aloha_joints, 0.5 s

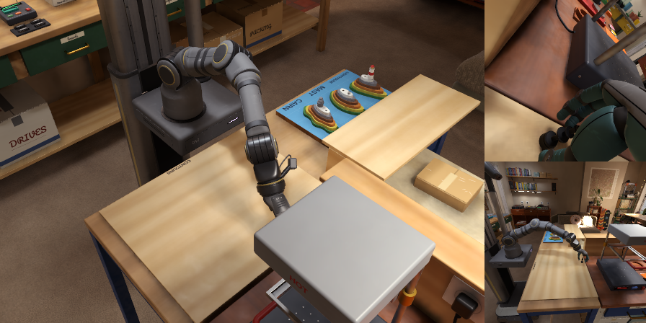R joints -12 59 -52 62 57 42 -21, 670 -145 37, 0 0 -100, 95 -32 0, 37, tips 13 14 105, 18 64 105, 3 65 106. Torso joints 481. Base. Camera 1122 -652 916, -55 47 -69, 66 75 -2
[-0.218, 1.026, -0.906, 1.082, 0.987, 0.727, -0.367, 0.46, 0.013, 0.014, 0.105, 0.018, 0.064, 0.105, 0.003, 0.065, 0.106, 0.481, 0.000, 0.000, 0.000]

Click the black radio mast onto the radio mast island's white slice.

[-0.216, 1.040, -0.887, 1.095, 0.996, 0.698, -0.379, 0.22, 0.013, 0.022, 0.105, 0.018, 0.058, 0.105, 0.003, 0.056, 0.106, 0.481, 0.000, 0.000, 0.000]
